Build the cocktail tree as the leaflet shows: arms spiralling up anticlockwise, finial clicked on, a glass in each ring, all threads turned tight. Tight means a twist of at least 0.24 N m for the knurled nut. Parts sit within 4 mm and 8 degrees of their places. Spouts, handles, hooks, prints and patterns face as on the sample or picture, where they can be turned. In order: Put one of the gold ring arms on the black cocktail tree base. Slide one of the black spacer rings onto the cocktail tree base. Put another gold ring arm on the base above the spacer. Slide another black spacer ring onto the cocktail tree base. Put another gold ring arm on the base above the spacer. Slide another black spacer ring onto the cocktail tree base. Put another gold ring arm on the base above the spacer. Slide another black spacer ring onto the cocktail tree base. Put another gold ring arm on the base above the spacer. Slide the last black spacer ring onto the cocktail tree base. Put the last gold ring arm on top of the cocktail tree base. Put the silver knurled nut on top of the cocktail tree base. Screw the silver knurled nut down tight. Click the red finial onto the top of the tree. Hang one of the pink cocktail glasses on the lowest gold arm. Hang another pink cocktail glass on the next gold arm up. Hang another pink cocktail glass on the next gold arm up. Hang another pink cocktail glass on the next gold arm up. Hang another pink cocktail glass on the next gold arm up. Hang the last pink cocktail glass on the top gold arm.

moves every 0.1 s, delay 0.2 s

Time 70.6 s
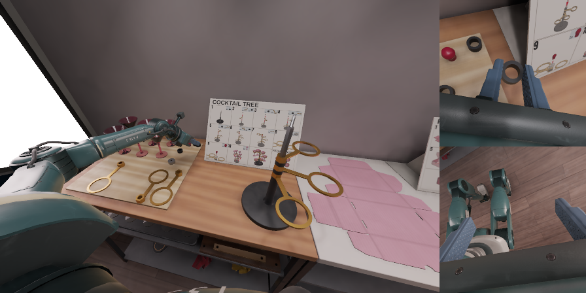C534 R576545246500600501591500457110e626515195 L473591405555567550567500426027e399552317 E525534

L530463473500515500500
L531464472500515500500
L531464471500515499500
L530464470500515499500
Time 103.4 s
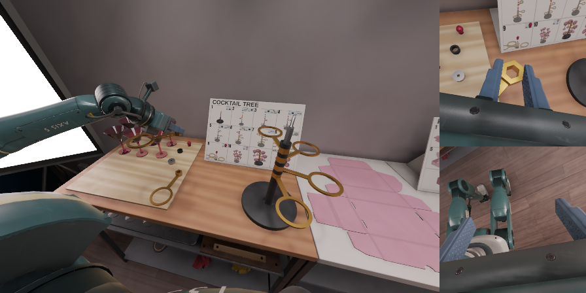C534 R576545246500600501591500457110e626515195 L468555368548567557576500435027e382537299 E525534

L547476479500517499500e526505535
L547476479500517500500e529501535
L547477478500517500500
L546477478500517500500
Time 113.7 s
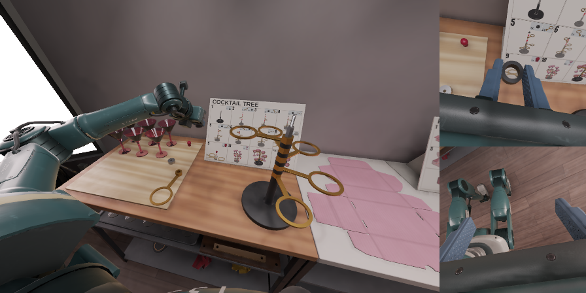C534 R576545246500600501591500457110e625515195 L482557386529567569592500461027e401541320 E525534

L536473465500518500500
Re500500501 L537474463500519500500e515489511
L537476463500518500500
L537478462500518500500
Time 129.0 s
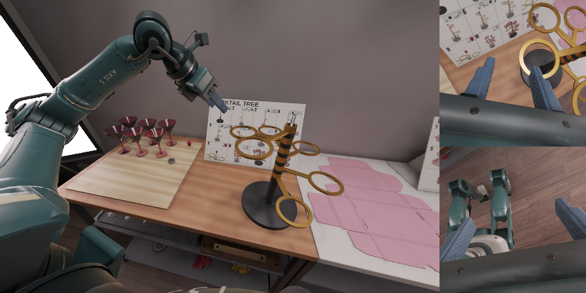C534 R576545246500600501591500457110e625515195 L493534360548576544568500427048e405530323 E525534

L464511511498482502500
L465512509497481502500
L466513507497481502500
L467514505498482502500
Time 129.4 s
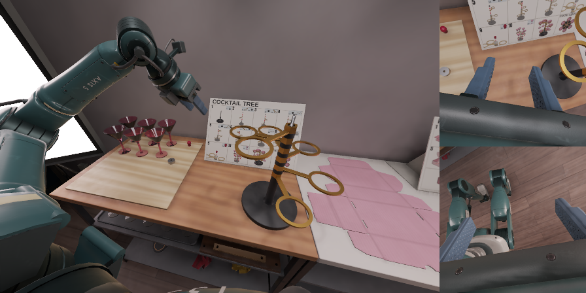C534 R576545246500600501591500457110e626515195 L479538364533579552584500446048e398532317 E525534

L468516504498482501500
L469517503498482501500
L470518502497482501500
L471518501497482501500
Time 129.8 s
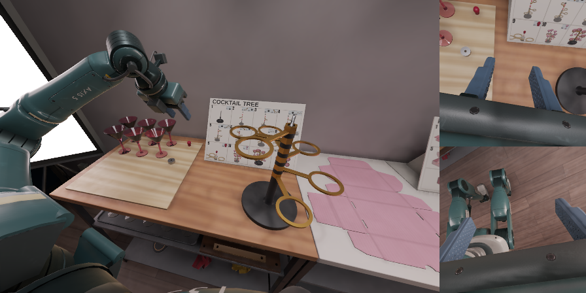C534 R576545246500600501591500457110e626515195 L463546366515581557597500475048e392534312 E525534

L471518500498481501500
L472519499498481500500
L474519497498482500500
L475519497498482500500
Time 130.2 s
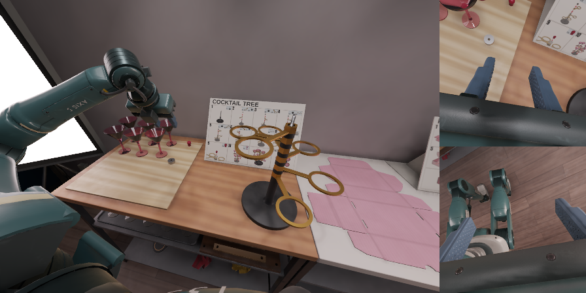C534 R576545246500600501591500457110e626515195 L451553366500583556600500500048e388536307 E525534

L476520496498482500500
L477519496498482500500
L477519496498482499500
L477519495498481499500
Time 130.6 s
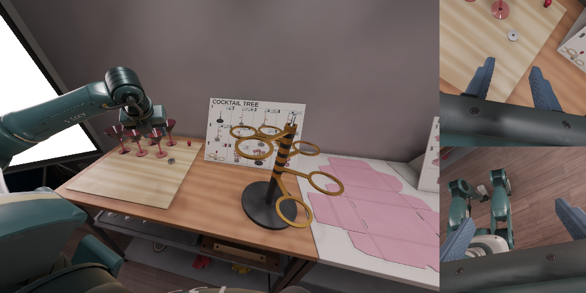C534 R576545246500600501591500457110e626515195 L441562364485584551596500527048e385537303 E525534

L477519494498481499500
L478519494498482499500
L478519494499482500500
L479519493499482500500
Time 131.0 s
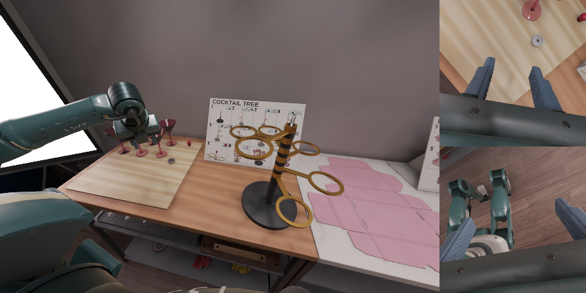C534 R576545246500600501591500457110e625515195 L430570362473586543584500553048e383537299 E525534

L480518493499482499500
L481518493499482499500
L482518493499481499500
L482518492499481499500
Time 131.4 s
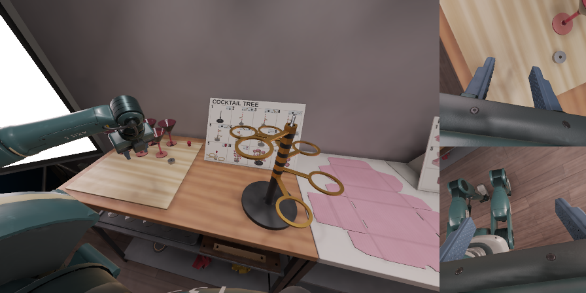C534 R576545246500600501591500457110e626515195 L421579359463587533566500575048e381537297 E525534

L482518491499482499500
L482517491499482499500
L483517491500482499500
L484518490500481499500
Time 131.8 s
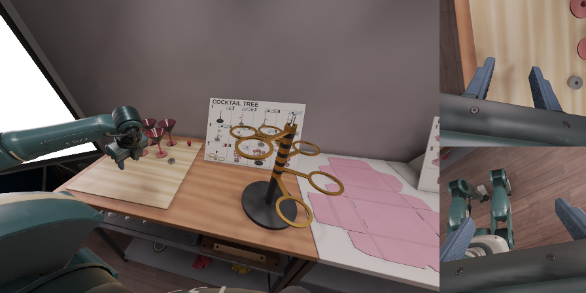C534 R576545246500600501591500457110e626515195 L412587354456588518539500592048e380537295 E525534

L485518490500482500500
L486517490500482500500
L487516490499483499500
L491512492500487499500
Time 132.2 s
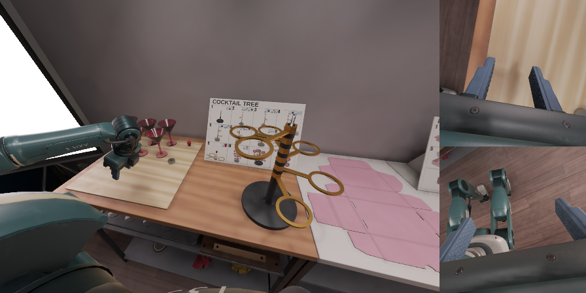C534 R576545246500600501591500457110e626515195 L406594350453588507515500599048e380537294 E525534

L494507495500492500500
L497504497
L499501499500499500500
hold
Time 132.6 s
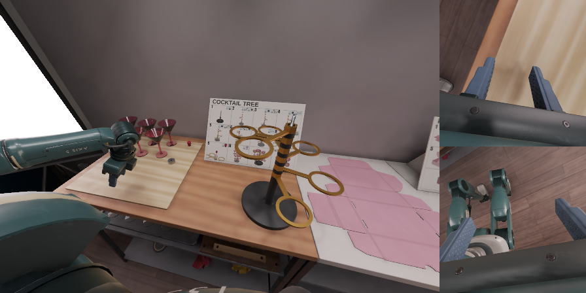C534 R576545246500600501591500457110e626514195 L403598348453588500501500600048e379537293 E525534

hold
hold
R500497500e500497500 L500497500e500497501
R500491500e500491500 L500491500e500491501
R500485500e500485500 L500485500e500485501
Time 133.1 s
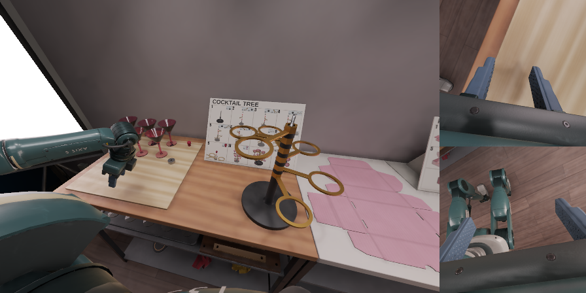C534 R576545246500600501591500457110e625514195 L403598348453588500501500600048e379536293 E525534

R500480500e500481500 L500481500e500481500
R500476500e500478501 L500476500e500480500
R500475500e500477501 L500474500e500479500
R500476500e500477500 L500476500e500478500
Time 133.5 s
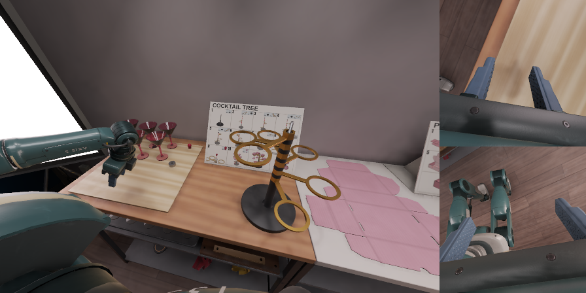C534 R576544246500600501591500458110e625513195 L403597348453588500501500600048e379536293 E525534

R500477500e500478500 L500478500e500478500
R500479500e500479500 L500479500e500478500
R500480500e500479500 L500480500e500478500
R500480500e500479500 L500480500e500479501
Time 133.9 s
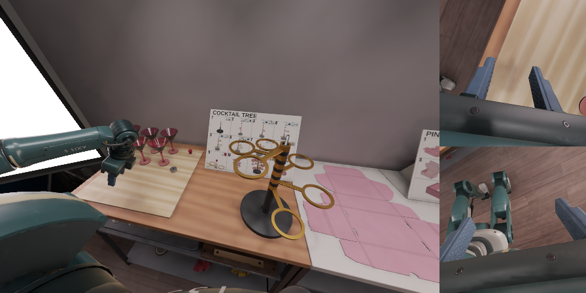C534 R576543246500600501591500458110e625513196 L403596348453588501501500600048e379536293 E525534

R500479500e500479500 L500478500e500479500
R500479500e500479500 L500479500e500479500
R500479500e500479500 L500480500e500479501
R500479500e500479500 L500479500e500479501
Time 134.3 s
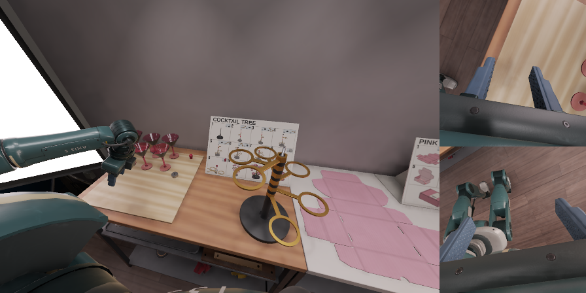C534 R576543246500600501591500458110e625513195 L403596348453588500501500600048e379536293 E525534

R500480500e500479500 L500479500e500479501
R500480500e500479499 L500480500e500478501
R500483500e500481499 L500483500e500479501
R500488500e500485499 L500488500e500483501
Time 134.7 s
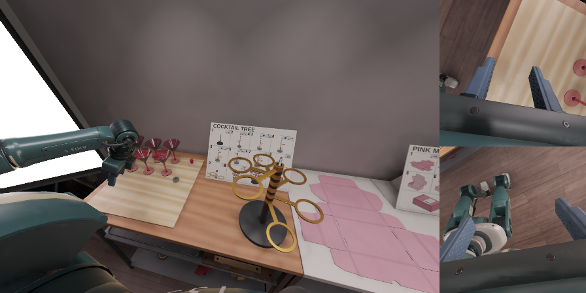C534 R576544246500600501591500457110e625513195 L403597348453588501501500600048e379536293 E525534

R500495500e500492500
L500499500
hold
R500499500
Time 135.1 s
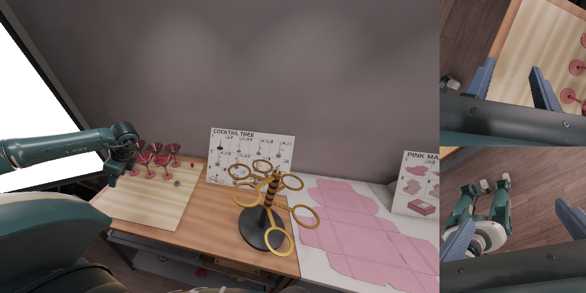C534 R576545246500600501590500457110e626515195 L403599348453588500501500600048e379537293 E525534

hold
R500499500
B500502496
B499508485
B497515472
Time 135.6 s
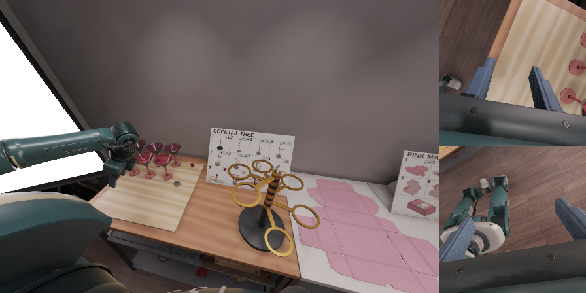C534 R576545246500600501591500457110e625515195 L403598348453588501501500600048e379537293 E525534

B496521460
B496526450
B495530442
B495532437
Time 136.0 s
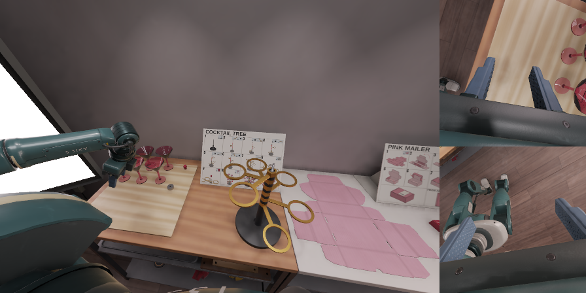C534 R576545246500600501591500457110e626515195 L403598348453588501501500600048e379537293 E525534

B495533435
B495533436
B496532440
B496529445
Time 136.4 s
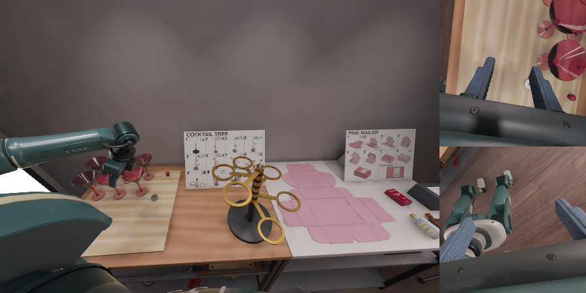C534 R576545246500600501591500457110e626515195 L403598348453588500501500600048e380537293 E525534

B496524454
B497518464
B498512476
B499505490
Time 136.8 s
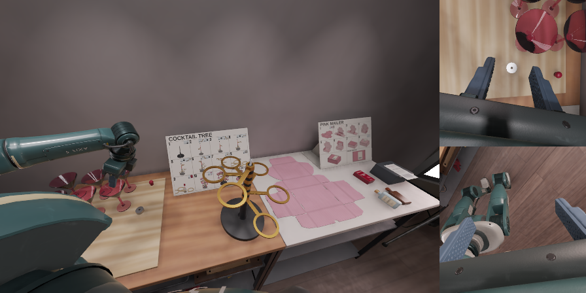C534 R576545246500600501591500457110e626515195 L403598348453588500501500600048e380537293 E525534

hold
hold
hold
hold
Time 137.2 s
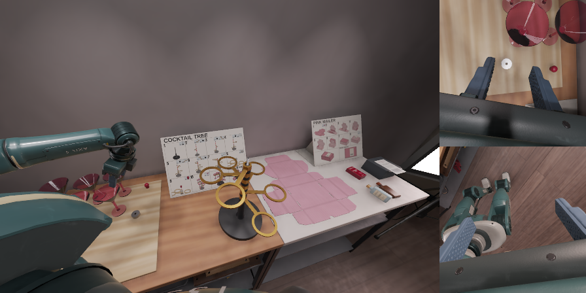C534 R576545246500600501591500457110e625515195 L403598348453588500501500600048e379537293 E525534

L500510500500502500500
L500521500500504500500
L500535500500506500500
L500547501500507500500
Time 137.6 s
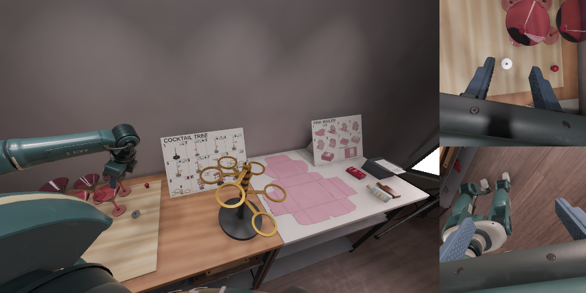C534 R576545246500600501591500457110e625515195 L403603348453588502504500600048e380537293 E525534

L501553501500509500500
L501554500500509500500
L501553500500509499500
L501549500500509499500
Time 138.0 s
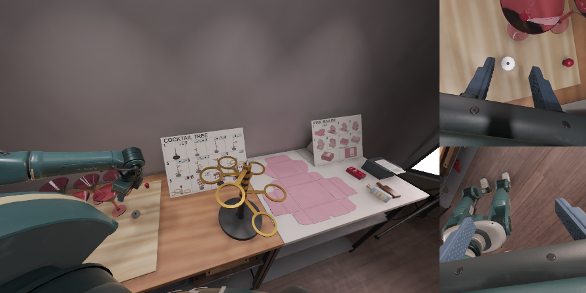C534 R576545246500600501591500457110e626515195 L403625348453588507516500599048e382541298 E525534

L501539500500507500500
L501526500500504500500
L500512499
L500502500501501500500
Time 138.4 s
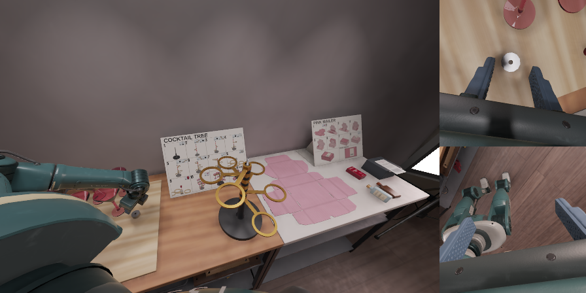C534 R576545246500600501591500457110e626515195 L404643348454588512526501596048e385547302 E525534

hold
L500500500
L500502500
L498509500
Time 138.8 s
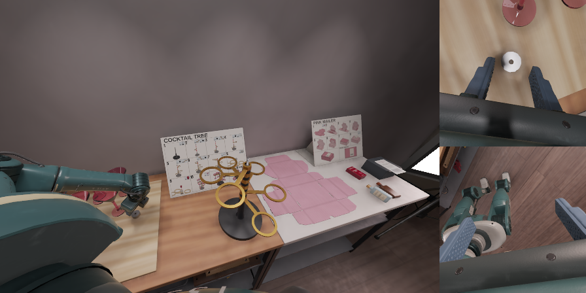C534 R576545246500600501591500457110e626515195 L403643348455588513527500596048e385547302 E525534

L497517501
L496522501
L496523501500500499500
L496520501
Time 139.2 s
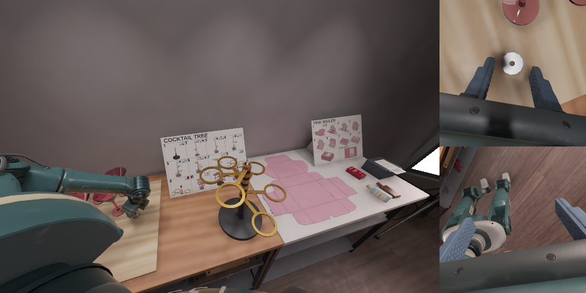C534 R576545246500600501591500457110e626515195 L402650348455588513527500596048e387550304 E525534

L498515501500500500460
L499508500500500500460
L500502500500500500460
L500500500500500500462
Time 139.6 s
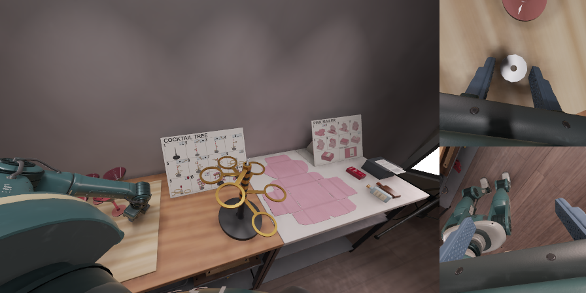C534 R576545246500600501591500457110e626515195 L401657349455588513527500596038e389554306 E525534

hold
hold
L500491500
L500481501500501500500
L503469502500506500500
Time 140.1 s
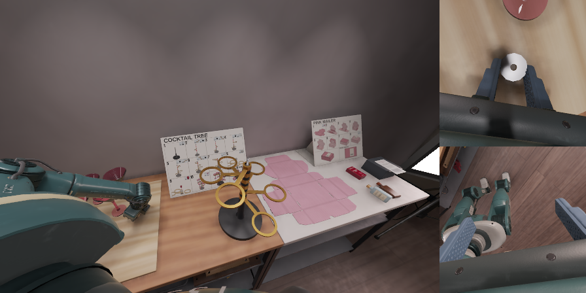C534 R576545246500600501591500457110e626515195 L401656348455588513527500596032e388553305 E525534

L508461503500513500500
L519459507500516500500
L529460510500517501500
L534462513500518501500
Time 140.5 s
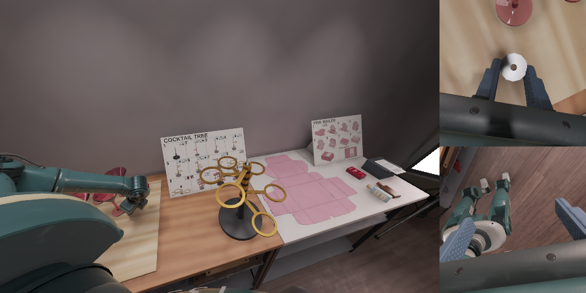C534 R576545246500600501591500457110e626515195 L404642350458589519540500592032e384545301 E525534

L536464513500518500500
L538465513500518500500
L539467512500518500500
L540467512500518500500
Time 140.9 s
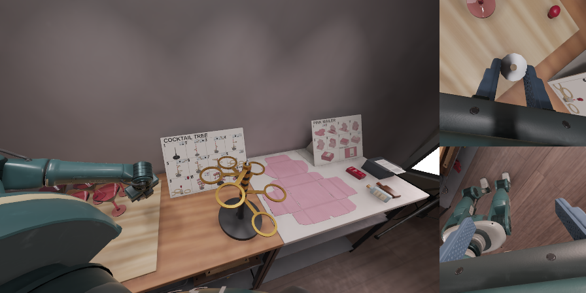C534 R576545246500600501591500457110e626514195 L419625355464588529563500578032e384544301 E525534

L540467512501518500500e509501513
L540468511501518500500e511499515
L541469508500518500500
L542469506500518500500
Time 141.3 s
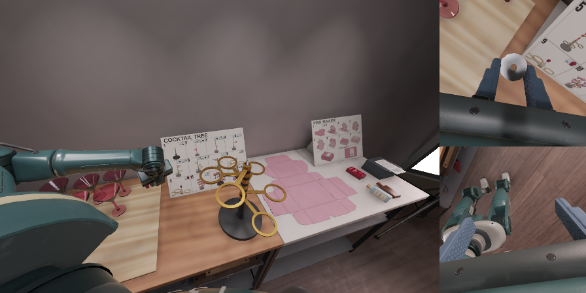C534 R576545246500600501591500457110e626514195 L437610360473588539582500557032e388544307 E525534

L543469504500517500500
L544470500500517500500
L544471497500518499500
L544472494500518499500
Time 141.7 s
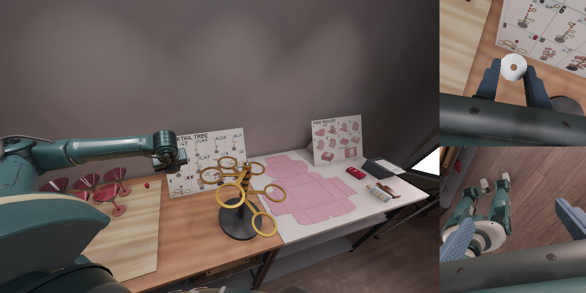C534 R576545246500600501591500457110e626515195 L456597363484588544594500533032e395545315 E525534

L543474490500518500500e522495519
L544475486500518500500e523493519
L544477483500518500500
L544479479500518500500
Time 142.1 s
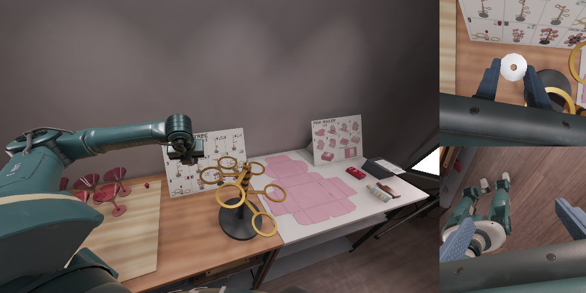C534 R576545246500600501591500457110e626514195 L478583358499588547600500502032e405543323 E525534

L542480476500518500500
L542481475500518499500
L541482474500517499500
L540482474500517500500
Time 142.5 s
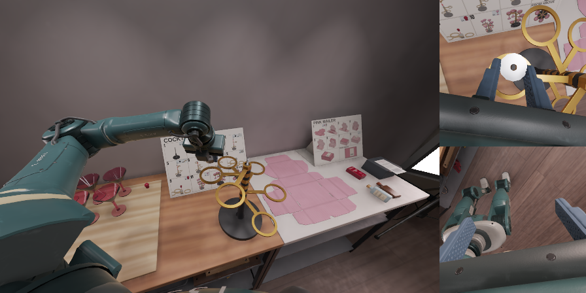C534 R576545246500600501591500457110e625514195 L495575350510588545597500478032e418541331 E525534

L537484476500516500500e531490511
L529487482500512499500
L518492487500508499500
L509496493500505500500
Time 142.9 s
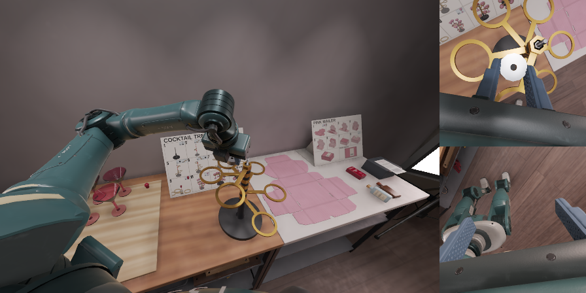C534 R576545246500600501591500457110e625514195 L512567339521588542589500454032e431538335 E525534

hold
hold
hold
L503501506
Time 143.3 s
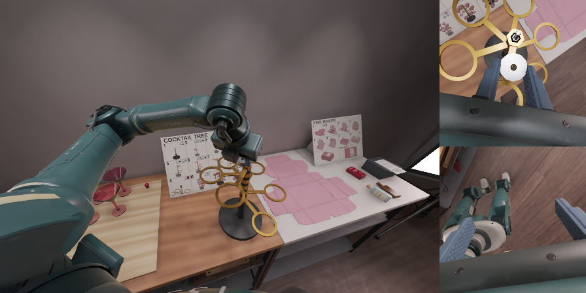C534 R576545246500600501591500457110e625514195 L516566336524588540586500449032e433537336 E525534

L507502512
L509503517
L510504519
L511504518
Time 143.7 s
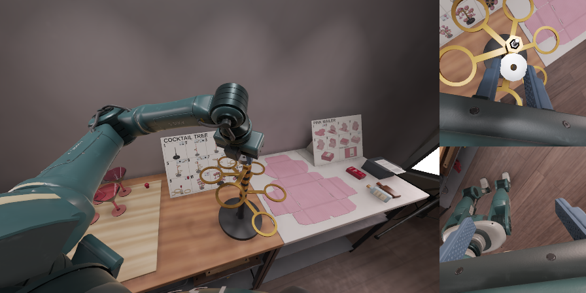C534 R576545246500600501591500457110e625514195 L518566341524588540586500449032e435538336 E525534

L510504516
L506505510
L502507504
L500507500
